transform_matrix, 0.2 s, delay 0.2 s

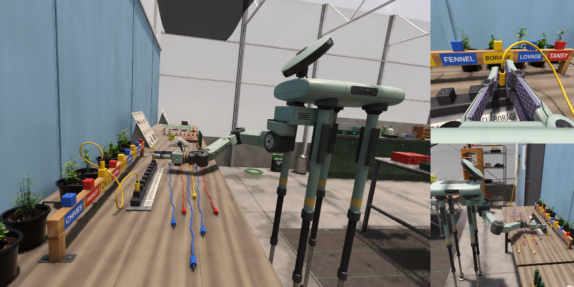R 827 -141 903, 98 -19 -2, -19 -98 2, 12. Base. Camera 682 1023 1174, -14 -98 -16, -99 13 8
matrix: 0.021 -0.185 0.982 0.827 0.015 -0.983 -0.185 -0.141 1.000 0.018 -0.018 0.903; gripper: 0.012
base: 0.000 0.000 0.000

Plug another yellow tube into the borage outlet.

matrix: 0.045 -0.185 0.982 0.828 0.008 -0.983 -0.185 -0.141 0.999 0.016 -0.042 0.881; gripper: 0.000
